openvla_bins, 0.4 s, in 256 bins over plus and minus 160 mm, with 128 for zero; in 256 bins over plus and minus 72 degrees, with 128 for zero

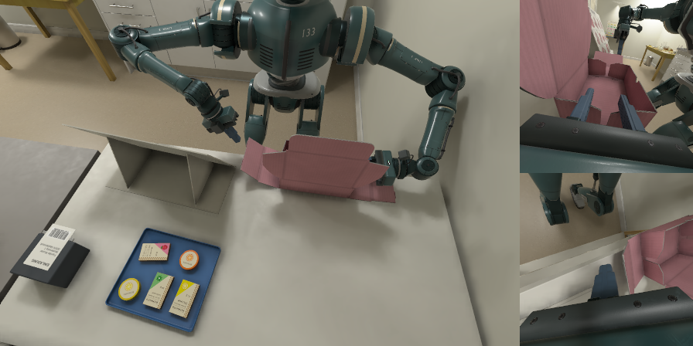R -82 -122 870, 50 54 67, 85 -15 -50, 0. L 298 -20 800, -97 -3 25, 18 -79 59, 45. Base. Camera 738, -1 -55 -83

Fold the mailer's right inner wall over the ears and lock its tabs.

153 139 138 127 127 129 35 128 128 128 128 128 128 110 128 128 128
